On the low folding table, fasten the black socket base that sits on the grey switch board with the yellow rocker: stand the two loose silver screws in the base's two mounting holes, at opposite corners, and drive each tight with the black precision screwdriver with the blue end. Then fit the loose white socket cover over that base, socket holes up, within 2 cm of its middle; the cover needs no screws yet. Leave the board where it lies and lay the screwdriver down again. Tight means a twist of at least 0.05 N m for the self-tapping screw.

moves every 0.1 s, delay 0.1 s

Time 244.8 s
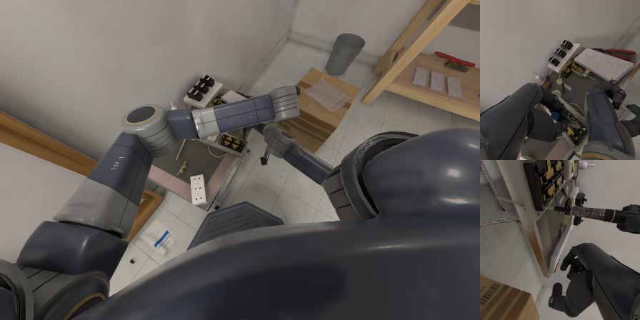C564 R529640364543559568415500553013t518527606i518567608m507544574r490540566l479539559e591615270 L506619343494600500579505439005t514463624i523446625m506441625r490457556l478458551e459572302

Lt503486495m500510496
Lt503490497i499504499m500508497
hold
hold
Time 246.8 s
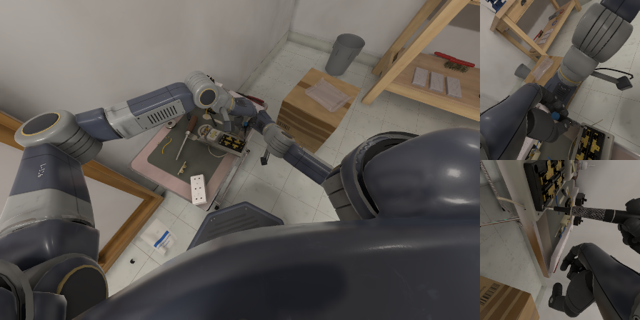C564 R529640364543559568415500553013t518527606i518567608m507544574r490540566l479539559e592615270 L505620343502600505404504472005t518463624i523445625m506443625r490457556l478458551e412570295

L498502500500540499500
L499502499499544499500
L499501499500533499500t496485495
L500501499500514500500
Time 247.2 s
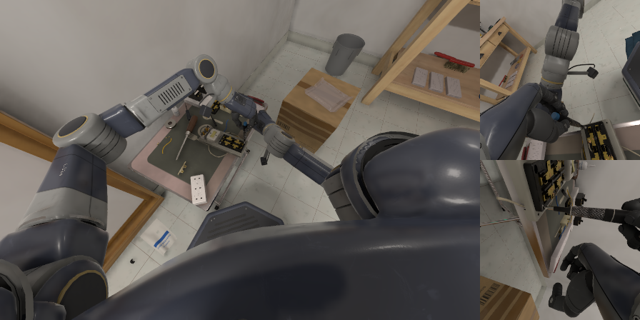C564 R529640364543559568415500553013t518527606i518567608m507544574r490540566l479539559e591615270 L505620342506600503404505527005t518463624i523445625m506443625r490457556l478458551e423574298

hold
L499502498500501500500
L499502499
hold
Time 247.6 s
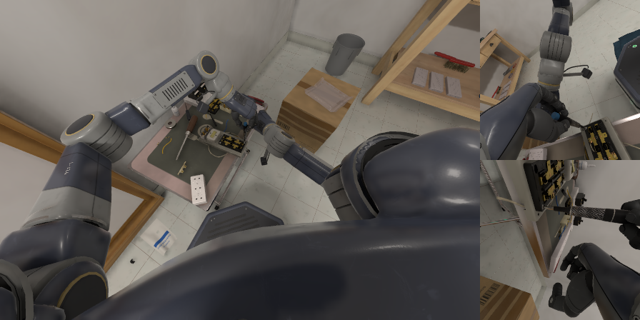C564 R529640364543559568415500553013t518527606i518567608m507544574r490540566l479539559e591615270 L505620343506600503404505529005t518463624i523445625m506443625r490457556l478458551e424574299

Lt495485494
L499501499
L499499499
L500499499500486501500
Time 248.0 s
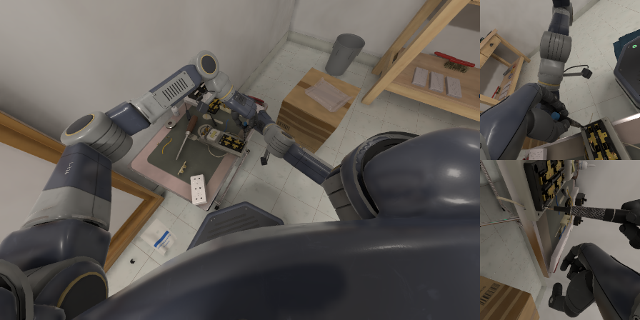C564 R529640364543559568415500553013t518527606i518567608m507544574r490540566l479539559e591615270 L505619342506600502404505529005t517463624i523445625m506442625r490457556l478458551e424574298

L501500499500466501500t495486495i499507498m500506498e472499489
L500499498501459500500i499505498
L500499498501461499500t500485495m499510496e475488491
L501500499500463499500t502485495
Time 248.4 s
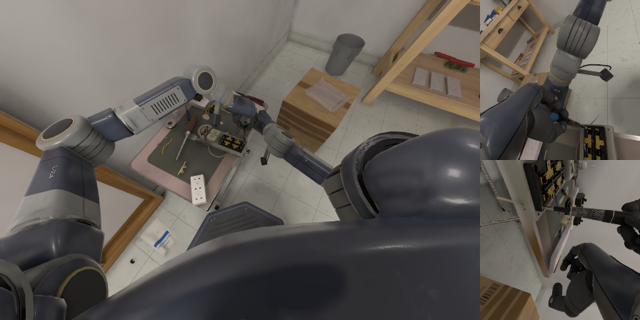C564 R529640364543559568415500553013t518527606i518567608m507544574r490540566l479539559e592615270 L505620342503600505403504475005t511463624i523447624m507441626r490457556l478458551e413571294

L501500499500464500500t503485495e494491499
L501500498500465500500t504485495
L501500499500464500500
L501500500500461500500
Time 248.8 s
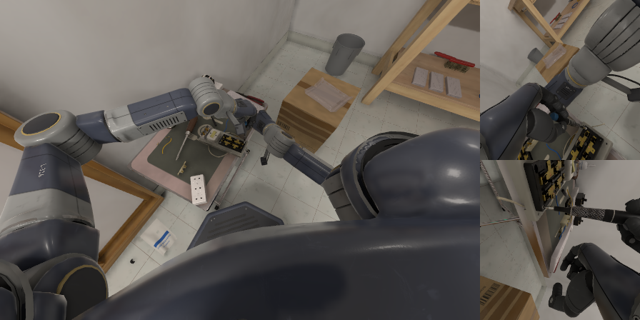C564 R529640364543559568415500553013t518527606i518567608m507544574r490540566l479539559e592615270 L506619342500600506430504429004t511463624i523447624m506441626r490457556l478458551e413568295

L501500500500458500500t505485495
L501500500500455500500e535501514
L501500501500453500500
L501500501500452501500
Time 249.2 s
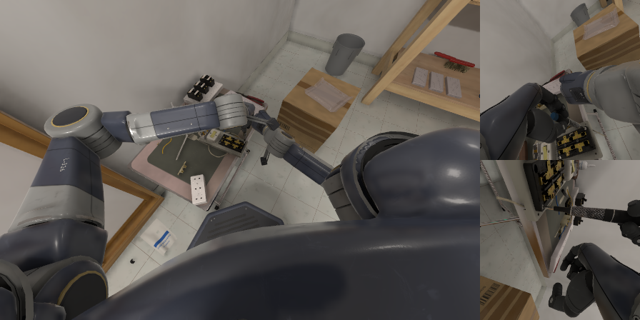C564 R529640364543559568415500553013t518527606i518567608m507544574r490540566l479539559e591615270 L506620343497600505488505401005t512463624i523447624m506441626r490457556l478458551e426569300

L500500500500452501500e553502510
L500500500500452501500t505485495m500511495
L500500500499452501500
L500500500499453500500e550503498
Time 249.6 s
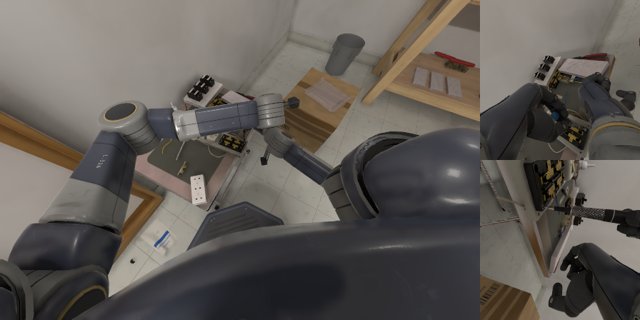C564 R529640364543559568415500553013t518527606i518567608m507544574r490540566l479539559e591615270 L506619343494600502557505418005t514463624i524446625m507441625r490457556l478458551e448571303

L499500499500457500500
L499500498500474501500
hold
Lt503487495m499509496
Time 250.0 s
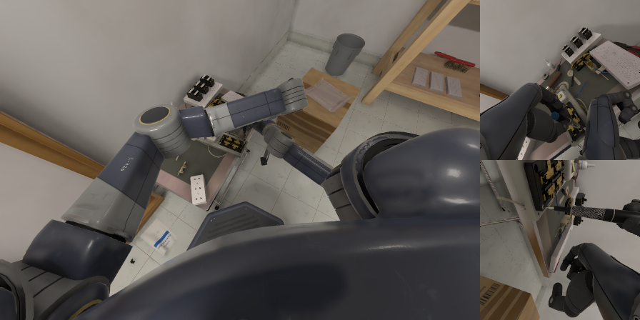C564 R529640364543559568415500553013t518527606i518567608m507544574r490540566l479539559e591615270 L506620343493600499585505447005t515463624i524446625m507441625r490457556l478458551e460572302

Lt503489496i499503499m499508496
hold
L500501499m499508497
L500502499500505500500
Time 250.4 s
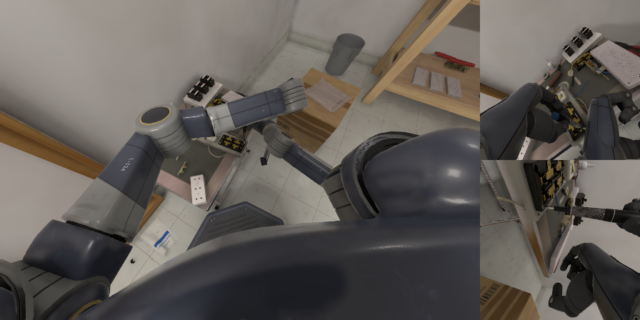C564 R529640364543559568415500553013t518527606i518567608m507544574r490540566l479539559e591615270 L506620343493600499585505447005t515464624i524446625m507441625r490457556l478458551e460572302

L500502499500525500500t503488496e476499504
L499502499500544499500t503487496i499504499m500509497
L498502497499553500500t502485495i498506498m500509496e445497502
L499502496499555500500
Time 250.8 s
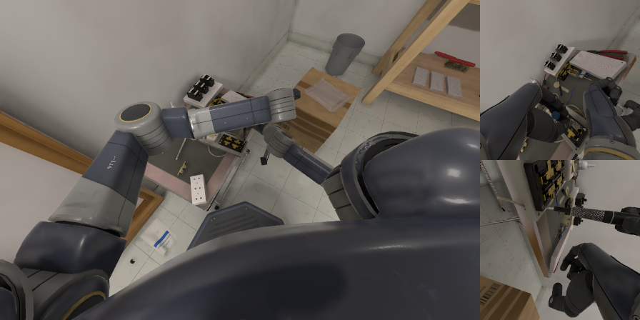C564 R529640364543559569415500553013t518527606i518567608m507544574r490540566l479539559e591615270 L506620343494600503544505410005t518463624i524444626m506443625r490457556l478458551e444570303

L499502496499555500500i498508497e441498492
L499503497500554500500t498485495e443496488
L498502497500554500500t495485495m499506498
L498502496499552500500e455490485
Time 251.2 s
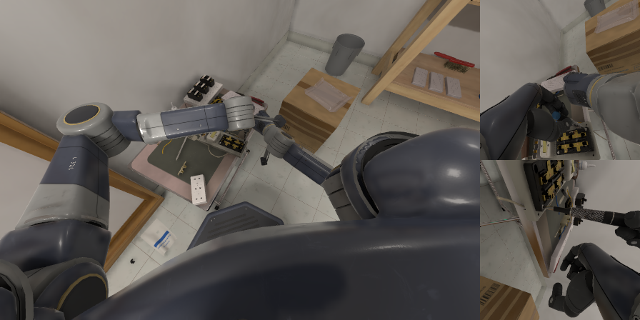C564 R529640364543559569415500553013t518527606i518567608m507544574r490540566l479539559e591615270 L506620343497600506465504407003t523462624i524443626m506446624r490457556l478458551e421569299

L498502497499545499500t491487495i498510496m500504498e467487488
L497502499500538499500t489488495i498511496
L497502500500535499500
L498502500500534499500t486489495m501502499
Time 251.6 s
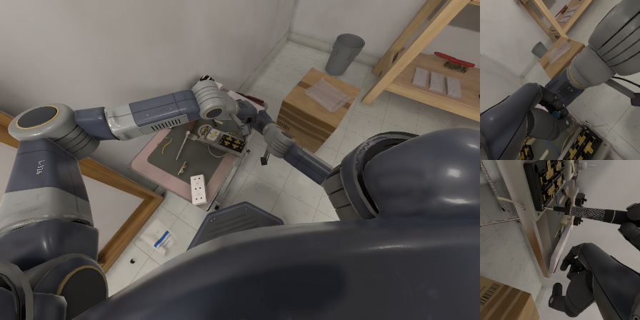C564 R529640364543559568415500553013t518527606i518567608m507544574r490540566l479539559e591615270 L506620342500600506418504443000t524460623i524443626m505447623r490457556l478458551e411565295

L498501500500534499500
L498501499500535500500
L499501499500538500500
L499501499499542500500
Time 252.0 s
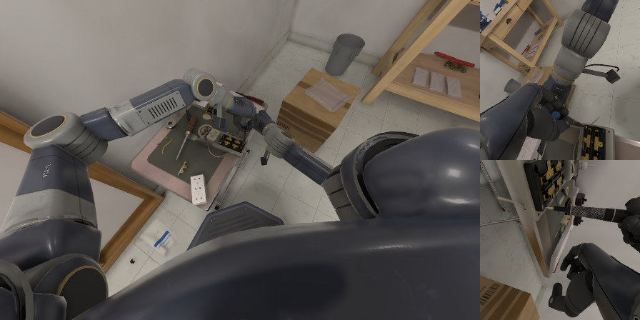C564 R529640364543559568415500553013t518527606i518567608m507544574r490540566l479539559e591615270 L505620343504600505400504493001t524461623i525443626m506446624r490457556l478458551e415572296

L499501499499540499500
L500501499499524499500
hold
hold
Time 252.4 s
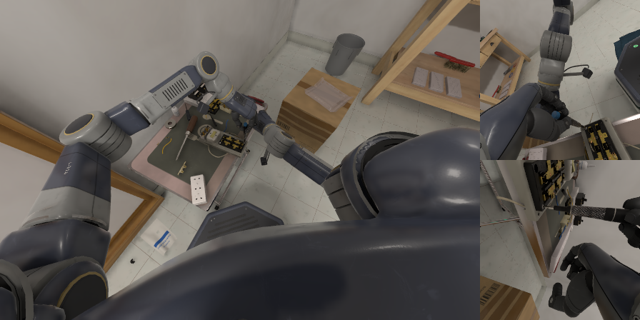C564 R529640364543559568415500553013t518527606i518567608m507544574r490540566l479539559e591615270 L505620343506600502404505529002t523461623i525443626m506446624r490457556l478458551e424573299

R503495498t499499500i499501500 L499500499500487500500i497510496m500502499
R506489496500499500500 L499500499500473501500
R508483493500498500500t500499500 L499499498500466501500e473495490
R508480489500495500500e525477504 L500498498500467500500
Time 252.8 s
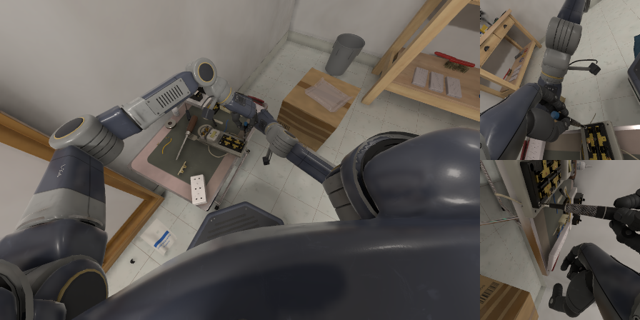C564 R532636363542559569415500552014t517526606i517568608m507544574r490540566l479539559e595612269 L505620343504600504400504496004t517462623i524444625m505442625r490457556l478458551e416573296

R503480480500486500500e541457505 L500496498501480499500t492488496i498508497m501507498
R497480471501477500500e547441500 L500494499501493499500
R492480465501470500500e545429496 L497488498499498499500t499487496i499503499m500511495
R489480460500465500500e538416499 L493480496498497498500t504492498i500498501m499512495
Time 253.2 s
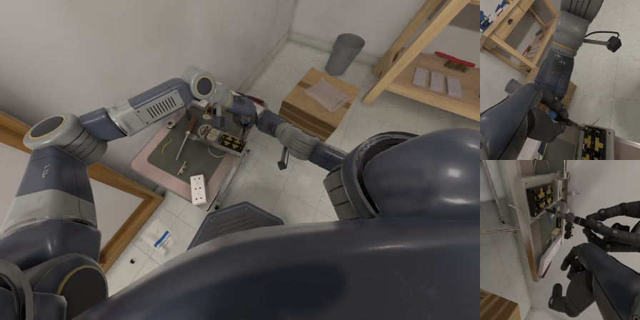C564 R530627352518558579403500522015t517526606i517568608m507544574r490540566l479539559e614588269 L505617342504600505403505477003t507462623i523450623m507439627r490457556l478458551e412570294

R488479458500462500500 L487473494496495496500t507492498
R486478458500461500500 L483469492494494494500t507491498
R481480462500462500500 L477473490493492492500e476500484
R471485469500466500500 L470483487491489489500e469507475
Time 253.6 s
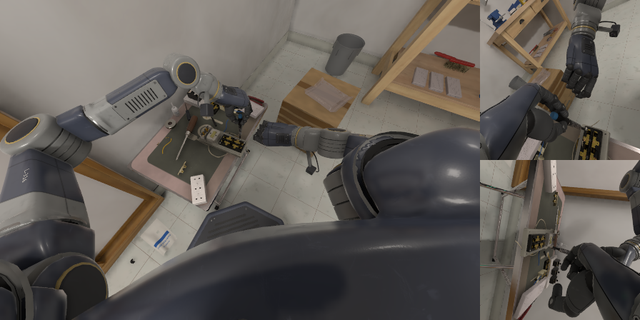C564 R522618334472558577406500466015t517526606i517568608m507544574r490540566l479539559e620549275 L498605339513599498406511467006t513464624i523446625m507440626r490457556l478458551e403568290

R462490476500469501500 L464493484489486487500t502489496i499503499m499509495e465515466
R456493481500472501500 L461500483487485486500
R454495483500475500500 L460503482487485486500m499508496
R452495484501475500500 L459504481487484486500t501488496m500509496
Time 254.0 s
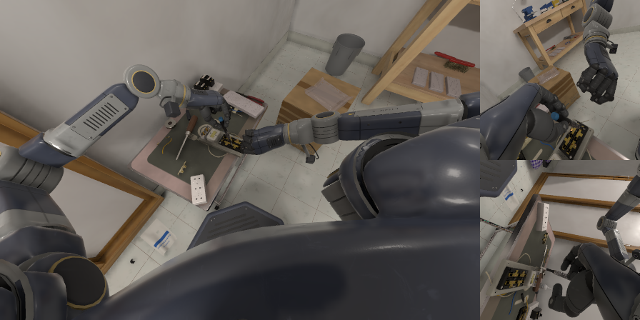C564 R503615324443558558429500430015t517526606i517568608m507544574r490540566l479539559e611540298 L482604331535593486420522444006t514464624i523445625m506441626r490457556l478458551e389577272

R454496485501476500500 L464503482488486487500t501489496e481522453
R458498488500480500500 L473502486491490490500
R467501493500486501500e470508532 L483502492494494494500t502489497m499508497
R480504498500493501500e484512518 L493501496497497498500
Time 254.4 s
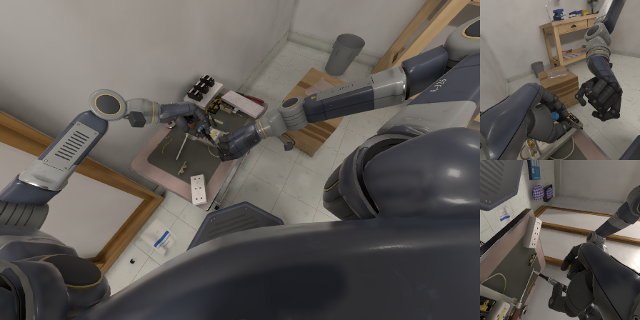C564 R484614319428558539453500412015t517526606i517568608m507544574r490540566l479539559e595539318 L471605325552583481434524429006t514464624i523446625m507441626r490457556l478458551e384585255

R491504501500497500500
hold
R500500500
hold
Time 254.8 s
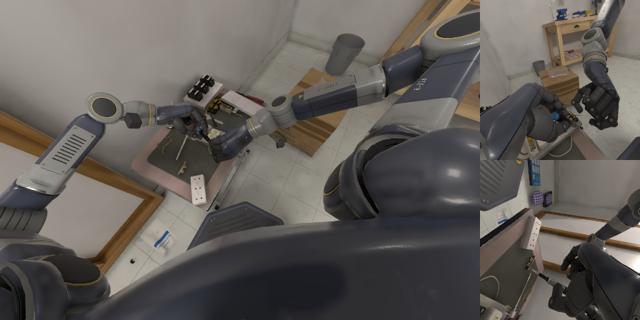C564 R481615319427558537455500411015t517526606i517568608m507544574r490540566l479539559e593541320 L470605325552583480435524428006t515464624i523445625m506441626r490457556l478458551e383585255

hold
R498501501501500501500
R495503503
R493506504502500502500
R491507505502500502500
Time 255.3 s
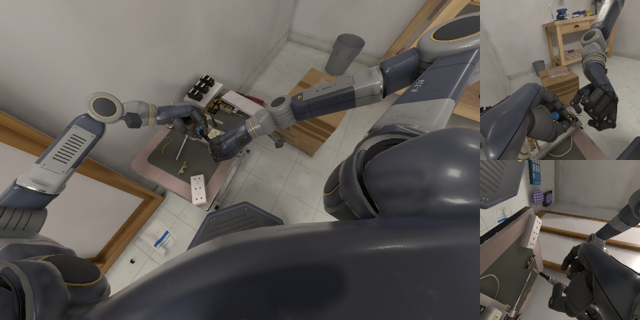C564 R480616320426556537455500411015t517526606i517568608m507544574r490540566l479539559e592544321 L470605325552583480435524428006t515464624i523445625m506441626r490457556l478458551e383585255

R491506504
R492505504501500501500
R495504502
R497502501
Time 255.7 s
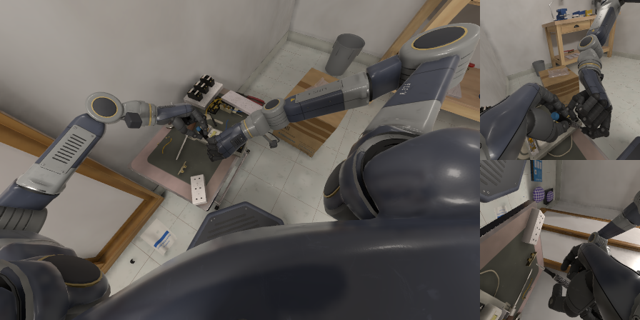C564 R476619322425554538455501411015t517526606i517568608m507544574r490540566l479539559e590548324 L470605325552583480435524428006t515464624i523445625m506441626r490457556l478458551e383585255

R498501501
R499500500
hold
hold
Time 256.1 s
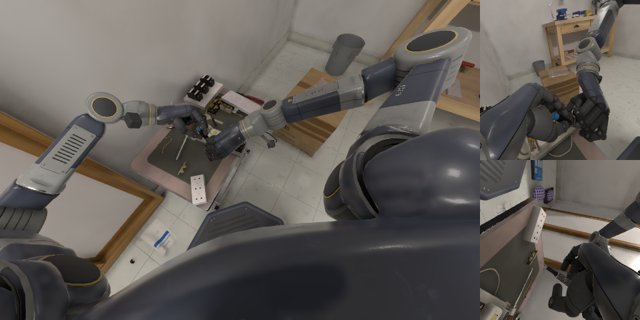C564 R475620323425554538455501411015t517526606i517568608m507544574r490540566l479539559e589549324 L470605325552583480435524428006t515464624i523445625m506441626r490457556l478458551e383585255

Rt500505500i500495500
hold
Ri500495500
Ri500495500
Rt500501500i500495500
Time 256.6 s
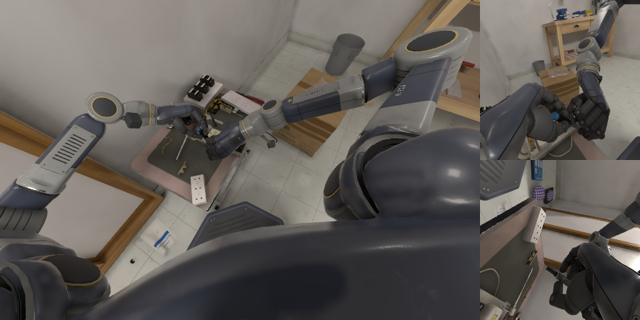C564 R475620323425554538455501411007t517531606i518562608m507544574r490540566l479539559e589549324 L470605325552583480435524428006t515464624i523445625m506441626r490457556l478458551e383585255

Rt500502500i500495500
Rt500503500i500495500
Rt500504500i500495500
Rt501500500i500499500 Lt502489497m500509496
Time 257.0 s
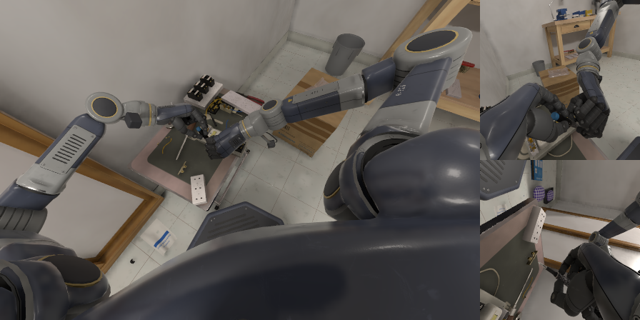C564 R475620323425554538455501411002t517533607i518557609m507544574r490540566l479539559e589549324 L470605325552583480435524428006t515464624i523445625m506441626r490457556l478458551e383585255

Rt501503498i501496497m500500499r500500499l500500499
Rt501507495i502492494m500500497r500500497l500500498
Rt501510495i502490494l501500497
Rm500500497r500500497
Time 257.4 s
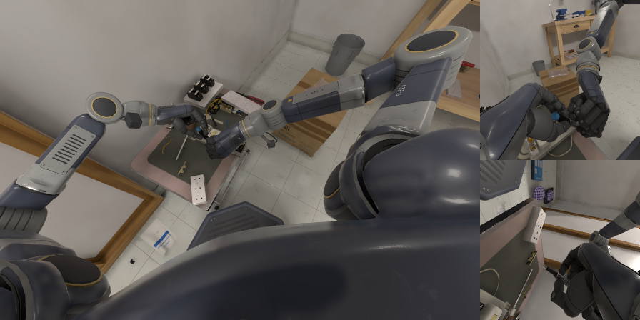C564 R475620323425554538455501411000t518534605i519555607m507544571r490540564l479539557e589549324 L470605325552583480435524428006t515464625i523445625m506442626r490457556l478458551e383585255

Rt501510496i502490495m500500497r500500497l501501497
Rm500500497r500500497
Rt501510495m500500497r500500497l500500498
Rm500500497r500501497l500500498
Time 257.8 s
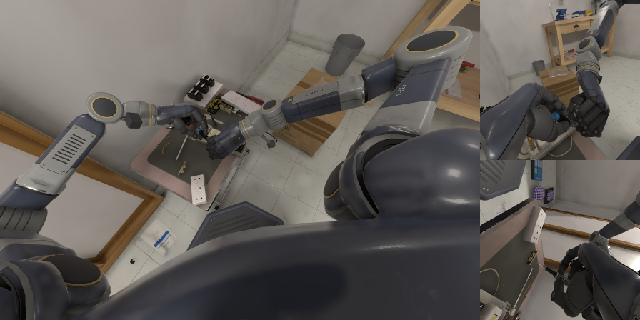C564 R475620323425554538455501411000t518534606i521555608m507544568r490540560l479540554e589549324 L470605325552583480435523428006t515465625i523445625m506442626r490457556l478458551e383585255

Lt501494498i500501499m500504498
Rm500500497r500501498l500501498 Lt500499500i500499500m500500501
Lt500501500i500498500m500498500
Rm500501498r500501498l500501499 Lt500502500i500497500m500497500
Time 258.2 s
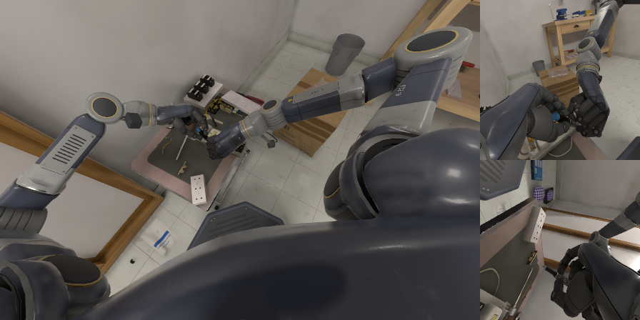C564 R475620323425554538455501411000t518535606i521555608m507544564r490541558l478540552e589549324 L470605325552583480435524428009t515466625i524444625m506441626r490457556l478458551e383585255

Lt500503499i500496500m500496499
Lt500507499i500491500m500493499r500501502l500501501
Rr499501499l500501499 Lt500508499i500491500r500502505l501503503
Lm500496500r500501504l500501504
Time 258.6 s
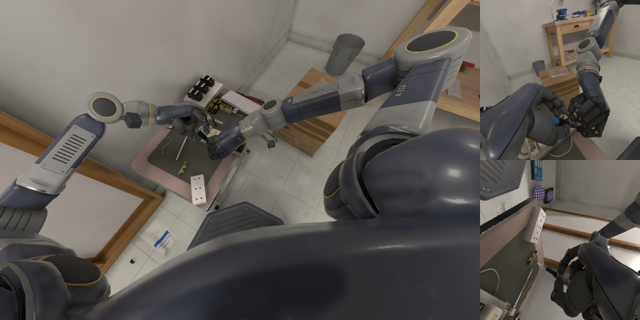C564 R475620323425554538455501411000t518535606i521555608m507545563r490542556l478541551e589549324 L470605325552583480435524428024t515473624i524436625m506434625r490458558l478460552e383585255

Lt500501500r500503504l501501503
Lr500502504l500499504
hold
Lt500499500r500500502l500500503
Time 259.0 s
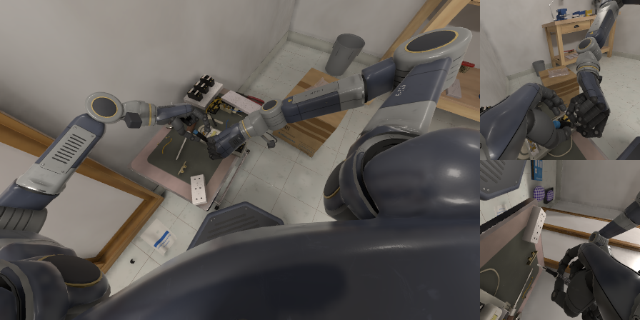C564 R475620323425554538455501411000t517535606i521555608m507545563r489542556l478542551e589549324 L470605325552583480435524428027t515475624i524433625m506433625r490460564l478460557e383585255

Lr500500502
hold
Lr500499501
L498497500t500508500i500491500m500491500r500499501l501501501
L495492501t500517500i500482500m500482500
R501500499 L492486503t500521500i500479500m500479500
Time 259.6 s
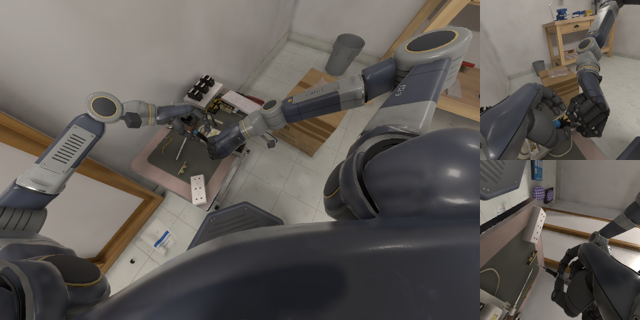C564 R475620323425554538455501411000t517535606i521555608m507545563r489542556l478542551e589549324 L470604325552583481435524428036t515479624i524428625m506427625r490460566l479461559e383585255

R501501499 L489481505
R498504499497502495500t503510496i500490494r500501500 L487479499502503502500t500507500
R494510499491505488500 L485481487505508506500e492483497
R490516499485507481500 L485491475508512511500
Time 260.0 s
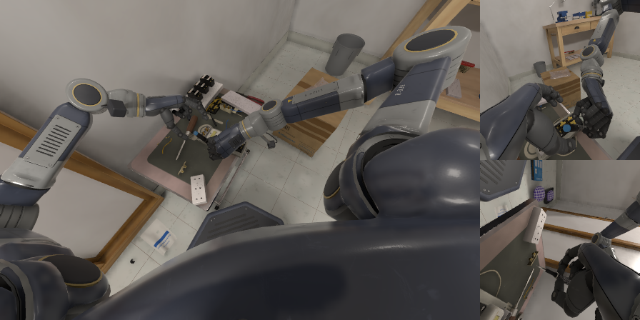C564 R475622322431563537452499412000t518535606i522555608m507545563r490543556l478542551e583544327 L463595324547586481430523432072t515497624i524410625m506410625r490460566l479461560e381579255

R487521500481510475500 L489504465510515514500
R484524501479512472500 L495518461511517515500
R483524501478512471500e415473504 L500529462510517514500e496502484
R484524502479512472500e427492500 L503535463510516514500e497503484
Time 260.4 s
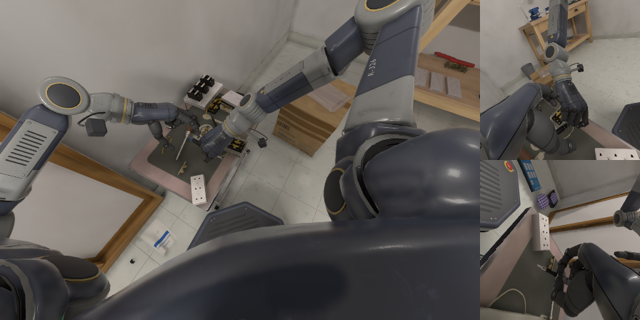C564 R470633322463590523439495421000t518535606i522555608m507545563r490543556l478542551e550528332 L460601311526596486414517452072t515497624i524410625m506410625r490460566l479461560e378578248

R485524502481511474500e441509499 L504537463510516514500e498505484
R489524500485509480500e459520501 L504539466509515513500e499507485
R495524500492505488500e480525504 L503541473508512511500e501509486
R499521500497502495500e494523505 L503537482505508507500e502510489
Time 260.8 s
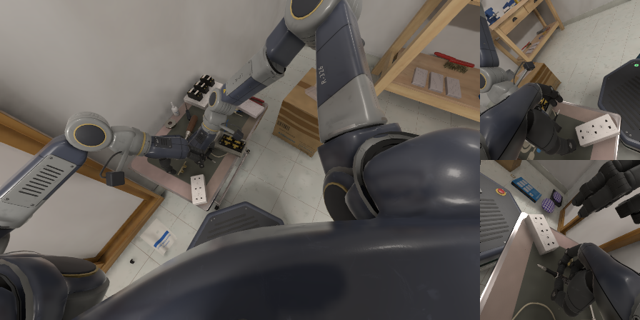C564 R466644322498600501428499431000t518535606i522555608m507545563r490543556l478542551e531535333 L460618296504600497403503474072t515497624i524410625m506410625r490460566l479461560e378581240

R500515499e500517504 L502529491
R500508499e502511503 L501519498
Re501504501 L500508500
R501500500t503510495i499489493
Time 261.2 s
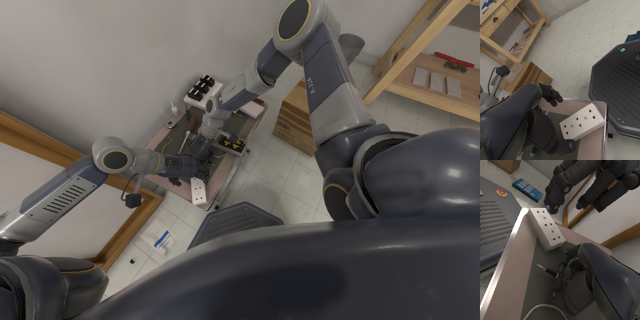C564 R466650322500600500427500432000t518535606i522555608m507545563r490543556l478542551e531541334 L460630293500600499402500479072t515497624i524410625m506410625r490460566l479461560e379584238

hold
hold
hold
R501500499 L501505499
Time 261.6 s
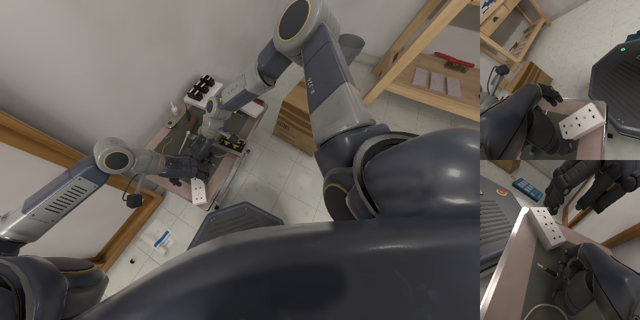C564 R466650322500600500427500432000t519535606i522555608m507545563r490543556l478542551e531540334 L460630293500600499402500479072t515497624i524410625m506410625r490460566l479461560e379584238

R500501499e503506502 L502511498
R500504500e505510503 L503519497
R501505500e504508502 L503524497
R501505499e503509502 L502524498
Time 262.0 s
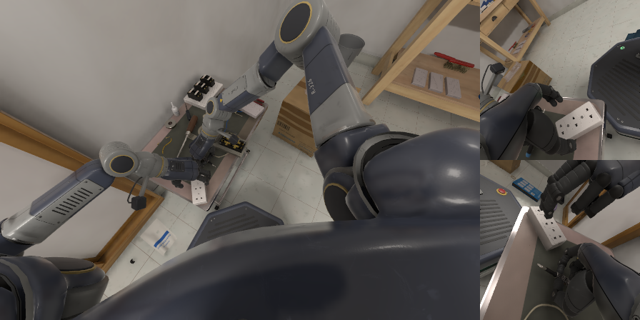C564 R466651322500600500427500432000t519535606i522555608m507545563r490543556l478542551e533543335 L461636292500600499402500479072t515497624i524410625m506410625r490460566l479461560e380588236

R500505500e504509502 L501520499501501500500
R500505500e504510502 L500518499
R501505500 L501516499
R501504499 L501512500
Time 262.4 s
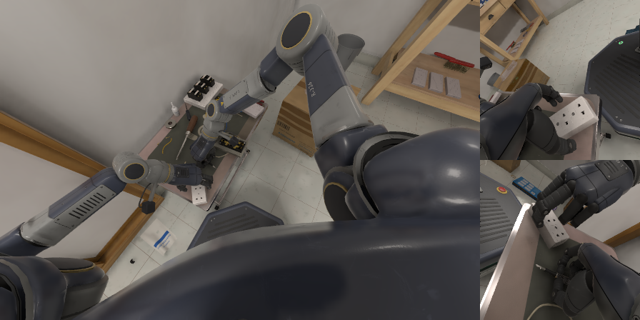C564 R466654322500600500427500432000t519535606i522555608m507545563r490543556l478542551e534547336 L461645292500600500402500480072t515497624i524410625m506410625r490460566l479461560e382591234

R500502499t504510495e502506501 L501508500
R500501500
hold
hold
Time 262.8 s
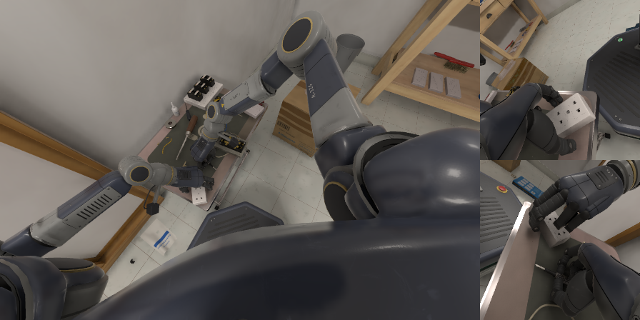C564 R466655322500600500427500432000t520535605i522555608m507545563r490543556l478542551e535548336 L461649292500600500402500480072t515497624i524410625m506410625r490460566l479461560e382592234

Rt502508497i499491495 Lt500496500i500505500m500504500
Rt500503499i499497498 Lt500495500m500505500
Rt500499500i500501500 Lt500495500i500505500m500505500
Rt500498500i500502500 Lt500496500i500505500m500505500
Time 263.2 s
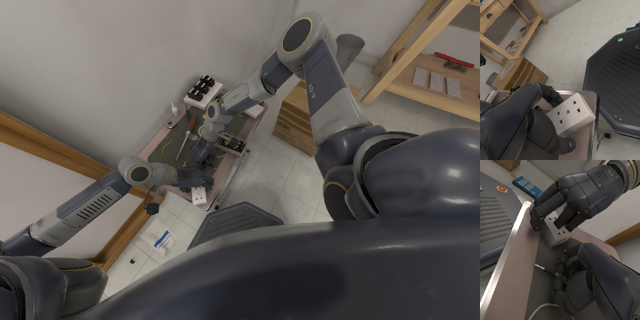C564 R466655322500600500427500432001t520534606i523556608m507545563r490543556l478542551e535548336 L461648292500600500402500480064t515493624i524414625m506414625r490460566l479461560e382592234

Rt500496501i500503500 Lt500496500i500505500m500505500
Rt500495501i500504500 Lt500496500i500505500m500505500
Rt499492500i499511500m500499505r500498503l501498504 Lt500496500i500505500m500505500
Rt498494500i497512500m500498507r500497504l500499503 Lt500496500i500505500m500505500
